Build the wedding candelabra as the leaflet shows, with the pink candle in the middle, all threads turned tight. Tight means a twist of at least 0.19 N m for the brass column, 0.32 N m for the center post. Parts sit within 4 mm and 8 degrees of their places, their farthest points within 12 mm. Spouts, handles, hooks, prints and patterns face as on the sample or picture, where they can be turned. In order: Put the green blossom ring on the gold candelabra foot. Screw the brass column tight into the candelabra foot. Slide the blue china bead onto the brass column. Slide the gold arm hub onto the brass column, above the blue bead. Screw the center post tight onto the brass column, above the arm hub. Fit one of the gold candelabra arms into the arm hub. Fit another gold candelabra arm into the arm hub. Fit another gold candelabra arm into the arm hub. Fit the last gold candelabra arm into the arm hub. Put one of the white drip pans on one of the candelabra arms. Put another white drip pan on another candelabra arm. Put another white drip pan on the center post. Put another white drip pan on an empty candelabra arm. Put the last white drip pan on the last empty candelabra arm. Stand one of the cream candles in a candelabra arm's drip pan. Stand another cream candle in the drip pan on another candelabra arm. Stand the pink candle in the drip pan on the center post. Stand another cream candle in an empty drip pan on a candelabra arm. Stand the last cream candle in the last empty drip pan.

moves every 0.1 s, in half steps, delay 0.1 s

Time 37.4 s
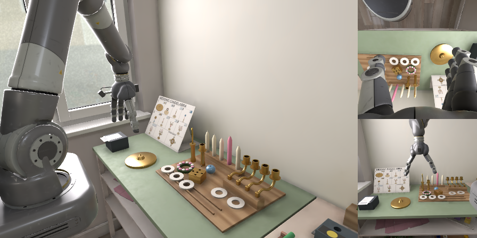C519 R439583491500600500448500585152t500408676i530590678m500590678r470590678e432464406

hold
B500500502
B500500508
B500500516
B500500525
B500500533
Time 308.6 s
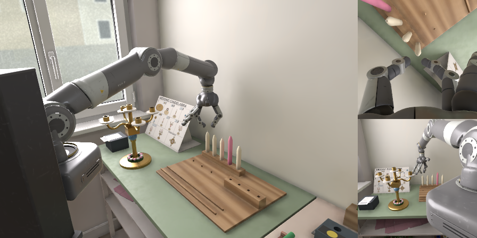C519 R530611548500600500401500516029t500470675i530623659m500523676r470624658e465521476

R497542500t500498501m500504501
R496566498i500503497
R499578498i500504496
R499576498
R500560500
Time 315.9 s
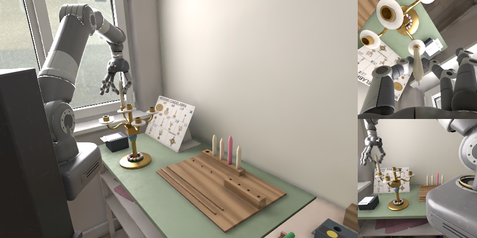C519 R416567573498600499401498515014t500481674i530598676m500518677r470595676e411483476

hold
hold
hold
R500510500
R500518500
R501526502
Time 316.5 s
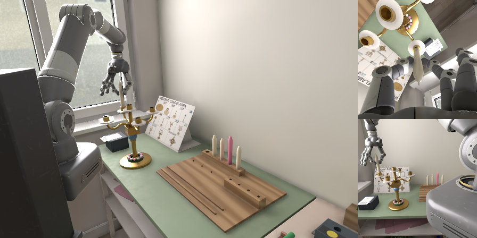C519 R416568573498600499401498515014t500481674i530598676m500518677r470595676e411483476

R503530500
R502534499
R502536499
R502536499
R503532500
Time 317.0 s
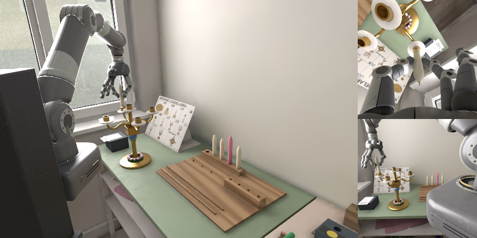C519 R416572573498600499401498515013t500481674i530598676m500518677r470595676e411484477

R503526500t500527487m500455473
hold
hold
hold
R502522499
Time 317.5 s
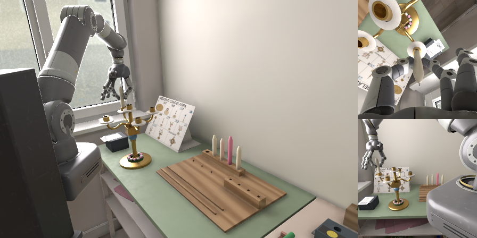C519 R416574573498600499401498515013t500481674i530598676m500518677r470595676e411484477

R502524499
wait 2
R502514499
R502504499t500521491m500465483
R502504499t500507497m500487495
Rt500499500m500501500
Rt500498500m500501500
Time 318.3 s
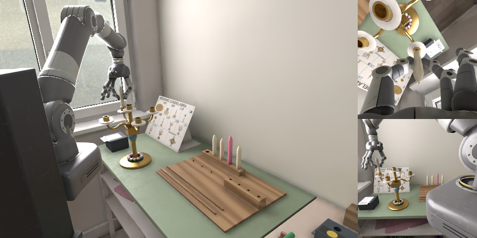C519 R416574573498600499401498515015t500481674i530598676m500518677r470595676e411484477

Rt500497500m500502500
Rt500496500m500503500
R500500500t500490501i500513492m500509500r500514493
Ri500516490m500509500r500517491
Ri500516490m500506500r500517490
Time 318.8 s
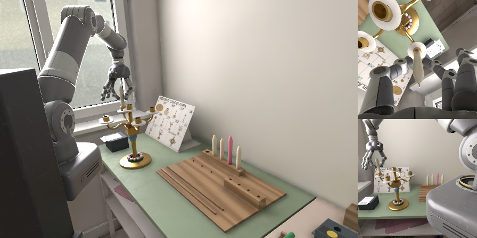C519 R416574573498600499401498515026t500475675i530600674m500524678r470598675e411484477

Ri500515489r500516489
Ri500511491r500513490
Ri500508494r500509493
hold
Ri500502498r500502498
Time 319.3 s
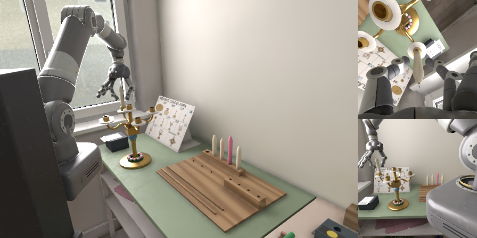C519 R416574573498600499401498515038t500469675i530622659m500530678r470622659e411484477

hold
R500496500
R500478500
R500456500
R500434500
R502420499
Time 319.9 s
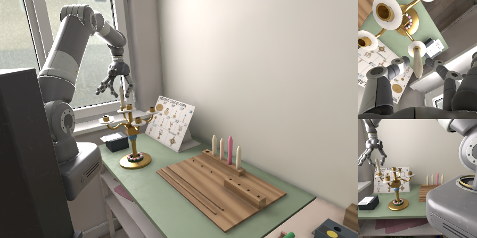C519 R416569573498600499401498515038t500469675i530624657m500530678r470624657e411483477

R506414498
R519420494
R554444486
R586472474
R605490468
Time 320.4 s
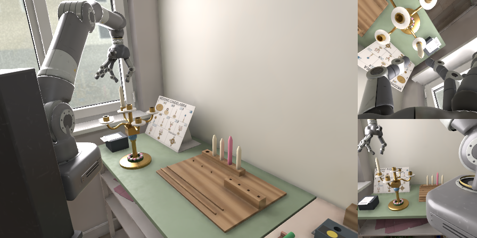C519 R421549571498600499401498515038t500469675i530624657m500530678r470624657e412481474

R605500468
R600510469
R600520469
R600530469500502497500
R596540470
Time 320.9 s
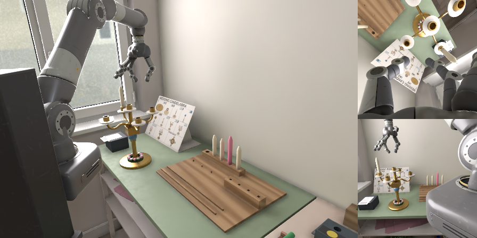C519 R449550563498600499401498515038t500469675i530624657m500530678r470624657e423478469

R590546473
R588552474
R588556474
R586558474
R586560474
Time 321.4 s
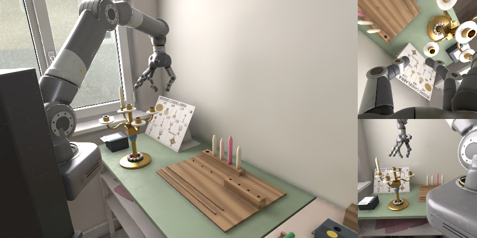C519 R475563555499600499401499516038t500469675i530624657m500530678r470624657e433481468

R586558474502500499500
R587558473
R586558474e538528507
R586558474e538532507
R584558475500500497500
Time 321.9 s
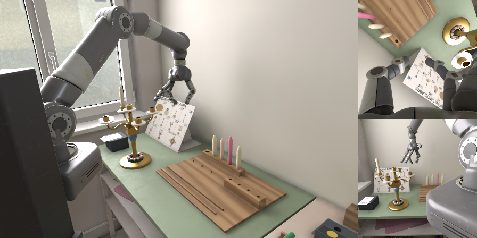C519 R499579548499600499401499516038t500469675i530624657m500530678r470624657e445488469

R586558474
R586560474502500499500
R584560475
R581560475
R575562477
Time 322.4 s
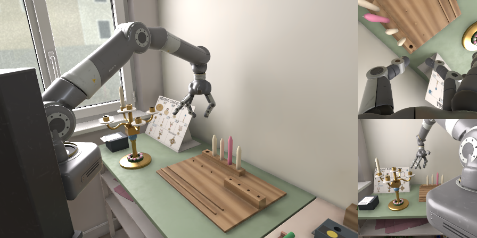C519 R522596541499600499401499516038t500469675i530624657m500530678r470624657e459502470

R565560481
R544550486
R522536492
R509516498
hold
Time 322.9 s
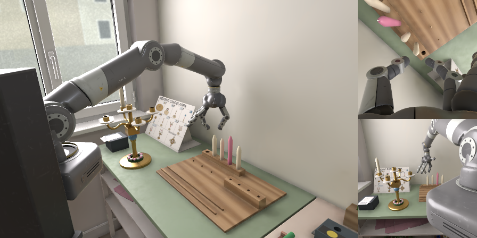C519 R537610536499600499401499515038t500469675i530624657m500530678r470624657e468516471

hold
hold
hold
R499522498
R499546498
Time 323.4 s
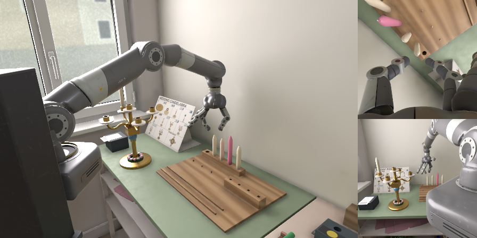C519 R537611536500600500401500516038t500469675i530624657m500530678r470624657e468516471

R500568500
R500578500502500499500
R502576499
R500562500
R500542500
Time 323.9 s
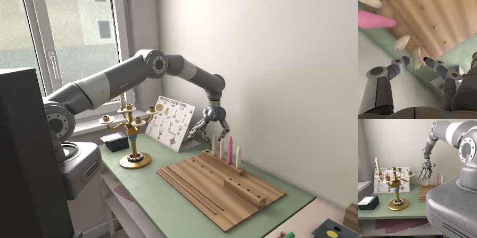C519 R538628536500600500401500516038t500469675i530624657m500530678r470624657e471524472

R500528500
R500514500
hold
hold
Rt500503500m500497500
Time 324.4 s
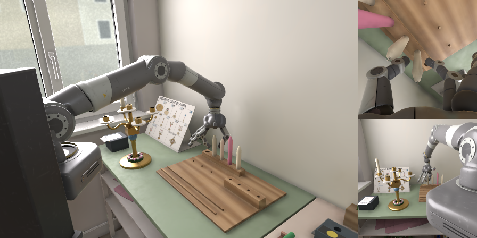C519 R538636536500600500401500516038t500469675i530624657m500530678r470624657e472528473

Rt500504500m500496500
hold
Rt500504501m500496501
Rt500504501m500496501
Rt500504500m500495500
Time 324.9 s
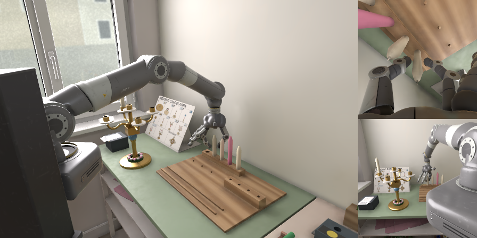C519 R538635536500600500401500516029t500473676i530624657m500525678r470624657e472528473

Rt500505500m500494500
Rt500505500m500494500
Rt500505500m500495500
Rt500501499m500498499
Rt500511495i500497503m500481492r500497503
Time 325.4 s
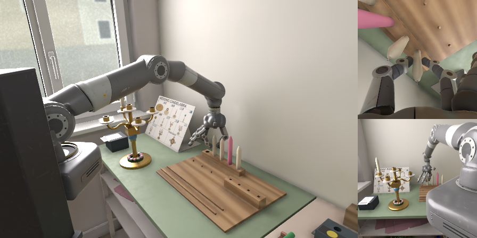C519 R538635536500600500401500516018t500478676i530624657m500520679r470624657e472528473

Rt500523489i500494505m500465481r500493506
Rt500530485i500493506m500455473r500493506
Ri500492506r500492506
Ri500492506r500492506
Ri500492506r500492506
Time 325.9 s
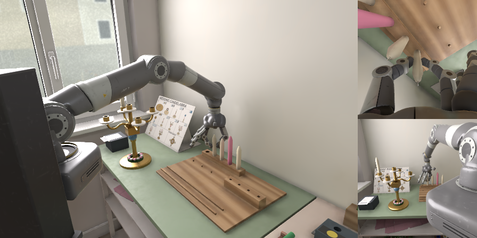C519 R538635536500600500401500516014t500480675i530616664m500517677r470616664e472528473

Ri500492505r500492505
R500496500i500492505r500492505
R500482500i500492505r500492505
R498466501i500492505r500492504
R496454501i500492504r500495503
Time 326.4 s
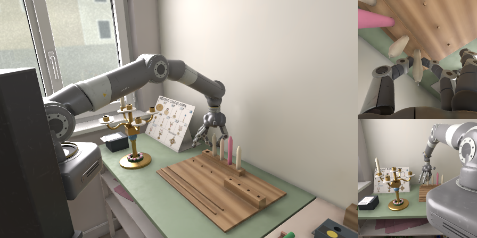C519 R538633536500600500401500516014t500480675i530604672m500517677r470603673e472527473

R490448501r500496502
R467436499i500496502r500497501
R441430498i500497501
R422428498r500498501
R415432496500500500500r500498501
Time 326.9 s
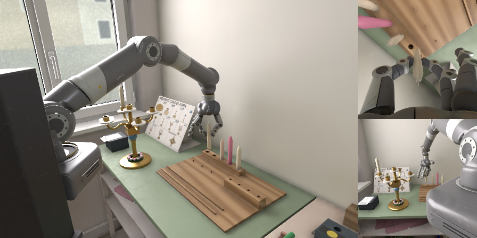C519 R528616536501600501401501516014t500480675i530595676m500517677r470597675e466511471

R412434496
R411436495
R410436496
R412436496500500503500
R411436497e439442476
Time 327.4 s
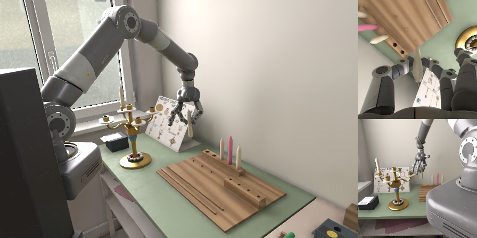C519 R504599535501600501401501515014t500480675i530594676m500517677r470595676e450488464

R410436496501500502500
R410436496
R412436496
R412438496
R411438497
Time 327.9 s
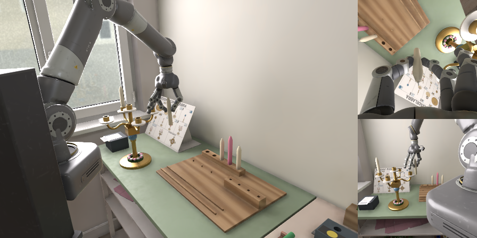C519 R479581534501600503401500515014t500480675i530595676m500517677r470595676e434472455

R410436496500500500500
R410436496
R408440497
R407446499500500503500
R402454497
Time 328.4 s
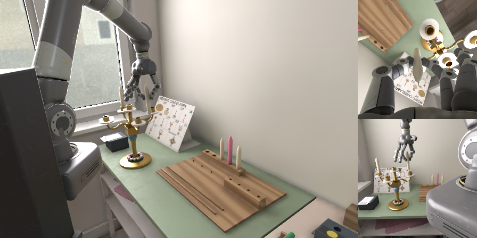C519 R454564533501600504401501515014t500480675i530595676m500517677r470595676e420463444

R398462495
R395472495500500500500
R392482498
R392490498501500502500
R394500496
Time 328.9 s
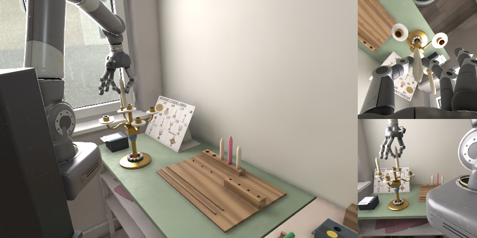C519 R425556532501600504401500515014t500480675i530595676m500517677r470595676e411459436

R400512497501500502500
R410522496
R445528497
R479528500
R497518500
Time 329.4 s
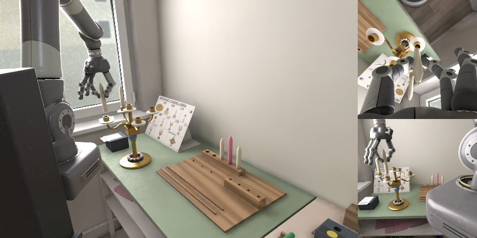C519 R403561531501600505401500516014t500480675i530595676m500517677r470595676e406458434

R500508500
hold
hold
hold
hold
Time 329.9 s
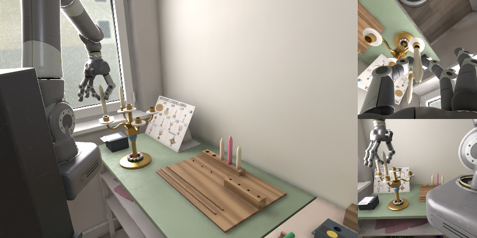C519 R403563531500600505401499516014t500480675i530595676m500517677r470595676e406458435

R502508499498500501500
R503516497497500503500
R503518497
R502514499498500501500
R500510500
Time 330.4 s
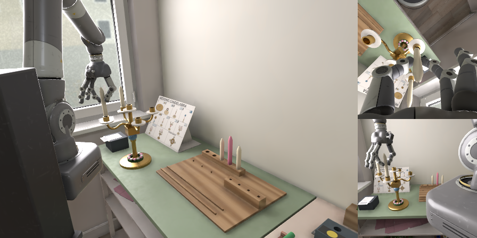C519 R404566530499600504401499515014t500480675i530595676m500517677r470595676e407459437

R500508500
R500506500
hold
hold
R500508500
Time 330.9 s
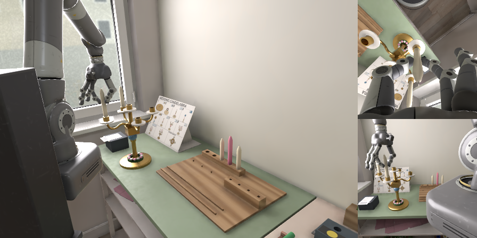C519 R403568530499600503401498516014t500480675i530595676m500517677r470595676e407459438

R500518500
R502524499
R502528499
R502532499
R503534500
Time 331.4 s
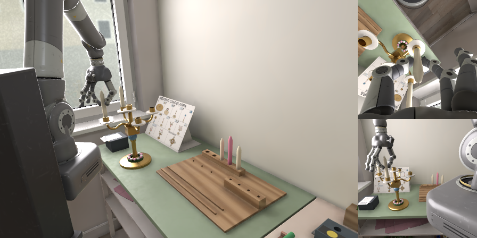C519 R403571530499600504401498515014t500481674i530595676m500518677r470595676e407459439

R503534500
R502532499
R502524499
hold
hold
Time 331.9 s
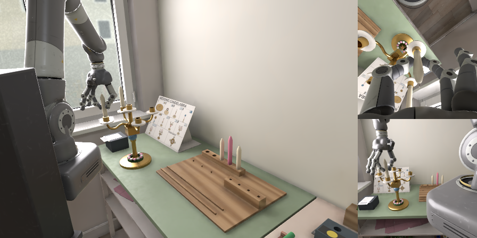C519 R403574531499600504401498515013t500481674i530595676m500518677r470595676e407460440

R502510499
R503504497t500521490m500465482
R502504499t500507497m500487495
R502504499t500499500m500500501
Rt500498500m500501500
Rt500497500m500502500
Rt500496500m500503499
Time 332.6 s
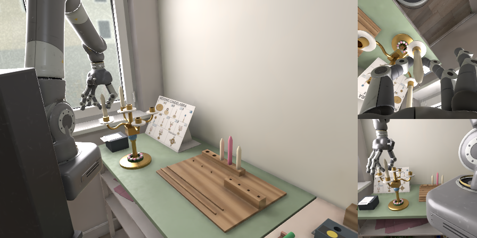C519 R404574530499600503401498515019t500479674i530595676m500521678r470595676e407460440

Rt500489501i500514493m500510500r500514492
Rt500491501i500517491r500517491
Ri500517490r500516490
Rt500497501i500516489m500502500r500516489
Ri500513490r500513490
